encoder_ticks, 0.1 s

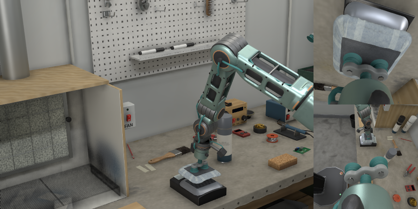R joints 147 54 69 115 31 -44 90, 439 -124 524, 14 79 -59, 95 6 30, 40. L joints 125 21 5 104 14 -8 -19, 557 345 89, 21 1 -98, -1 100 1, 0. Torso joints 699. Camera -663 1286 848, 81 -51 -31, -54 -84 -4
3723,2668,2830,3360,2396,1550,3077,40,3476,2287,2110,3230,2208,1957,1831,0,699

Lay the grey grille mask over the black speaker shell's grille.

3723,2668,2829,3360,2397,1550,3076,40,3483,2298,2097,3257,2207,1970,1828,0,699
